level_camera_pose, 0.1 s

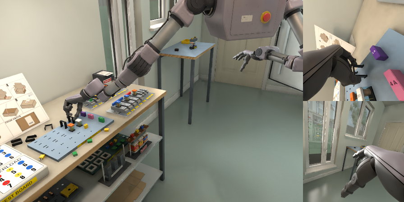R 554 444 1431, -48 81 34, -5 -42 91, 96, tips 15 -12 123, 26 105 124, 5 106 125, -16 106 122, -40 102 103. L -460 603 1071, -31 82 -48, 91 11 -40, 20, tips 16 -18 125, 22 -65 126, 5 -40 106, -11 -40 66, -27 -38 59. Base. Camera 655, -1 44 90, 100 3 0
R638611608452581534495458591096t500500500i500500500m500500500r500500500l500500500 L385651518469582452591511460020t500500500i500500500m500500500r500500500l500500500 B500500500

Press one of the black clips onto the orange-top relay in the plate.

L385651518469582452591511460005t502492499i499513497m500498505
